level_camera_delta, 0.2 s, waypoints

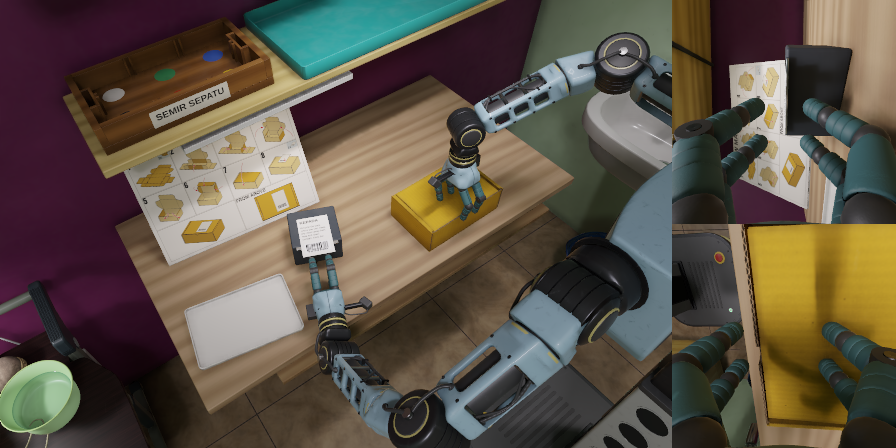R 242 934 806, 4 100 -6, -56 7 82, 64, tips 19 -41 131, 19 39 131, -19 40 131, -19 -41 131. L -85 950 639, -18 0 98, 0 100 0, 31, tips 19 23 131, 19 -24 131, -19 -23 131, -19 23 131. Base. Camera 1786, -4 78 63, 100 5 0

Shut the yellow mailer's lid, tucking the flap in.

R502502498498500499486t500501500i500497501m500501501r500500500 L500503501498499500499t500499500i500501500m500501500r500499500 B500500500
